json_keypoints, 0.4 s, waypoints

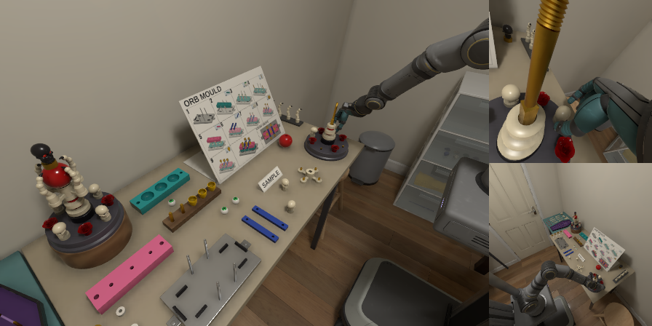R 579 -121 871, 24 19 -95, 60 -80 -1, 25, tips 12 13 104, 13 66 105, 5 37 62. Base. Camera 293 788 1400, 50 -59 -64, -76 -65 0
{"arm": {"points": [549.3, -144.1, 985.4, 564.9, -102.9, 871.5, 592.3, -138.9, 871.2], "thumb": [12.4, 13.2, 104.2], "index": [12.7, 65.6, 105.0], "middle": [4.9, 36.6, 61.9]}, "base": [0.0, 0.0, 0.000]}

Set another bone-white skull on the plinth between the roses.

{"arm": {"points": [486.7, -116.6, 1057.2, 493.8, -77.7, 941.6, 525.4, -110.2, 941.5], "thumb": [12.6, 13.8, 104.2], "index": [12.8, 65.4, 105.0], "middle": [4.7, 36.6, 62.2]}}
